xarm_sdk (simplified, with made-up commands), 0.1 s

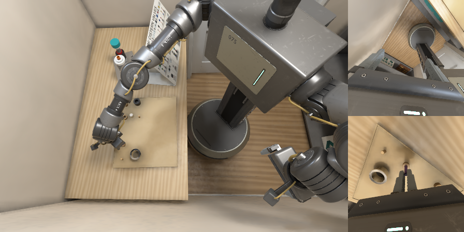R 671 -184 80, 0 0 -100, 18 -98 0, 8. L 304 317 471, -11 0 -99, -23 -97 3, 110. Base. Camera 530 178 1045, -17 -29 -94, -79 62 -5
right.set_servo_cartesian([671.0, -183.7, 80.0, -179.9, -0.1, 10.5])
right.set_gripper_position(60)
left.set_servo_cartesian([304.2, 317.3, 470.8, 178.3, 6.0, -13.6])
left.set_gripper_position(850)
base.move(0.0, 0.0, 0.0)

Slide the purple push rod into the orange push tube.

right.set_servo_cartesian([670.5, -184.4, 94.8, -179.9, -0.1, 10.5])
right.set_gripper_position(1)
left.set_servo_cartesian([304.3, 317.2, 470.8, 178.3, 5.9, -13.6])
